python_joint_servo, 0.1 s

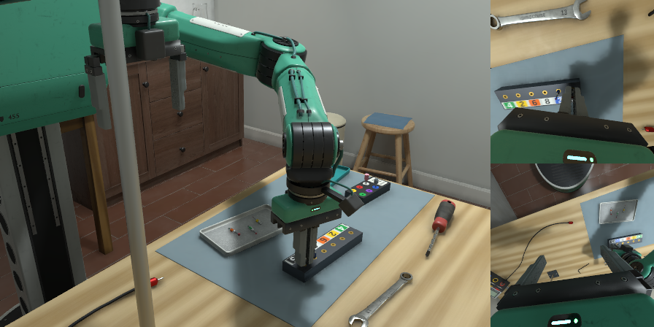R joints 106 20 -88 91 -75 97 -109, 577 -30 318, 0 0 -100, 0 100 0, 110. L joints 78 27 -88 69 81 -83 -153, 714 176 39, -1 0 -100, -27 -96 0, 5. Torso joints 615. Camera 1142 -358 519, -67 62 -41, 68 73 -1
right.servo_j([1.852, 0.358, -1.545, 1.584, -1.307, 1.690, -1.896])
right.gripper.move(0.110)
left.servo_j([1.359, 0.464, -1.530, 1.207, 1.412, -1.456, -2.667])
left.gripper.move(0.005)
torso.move(0.615)

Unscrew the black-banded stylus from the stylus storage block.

right.servo_j([1.852, 0.357, -1.545, 1.583, -1.307, 1.690, -1.897])
left.servo_j([1.354, 0.463, -1.523, 1.209, 1.398, -1.458, -2.215])
